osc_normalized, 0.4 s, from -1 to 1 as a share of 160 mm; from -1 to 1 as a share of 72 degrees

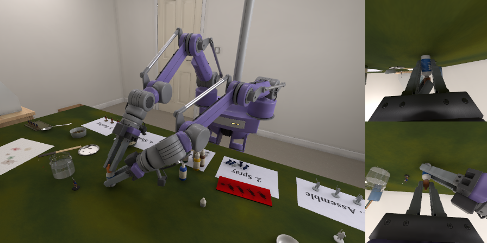R 766 -183 73, 65 -3 -76, 4 100 0, 16. L 771 -184 22, 32 -75 -57, 92 39 0, 24. Camera 1053 213 434, -81 -42 -41, -47 88 5

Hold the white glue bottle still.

[0.000, -0.003, 0.000, -0.001, 0.005, -0.001, 0.22, 0.000, -0.001, 0.000, 0.000, 0.000, 0.000, 1.00]
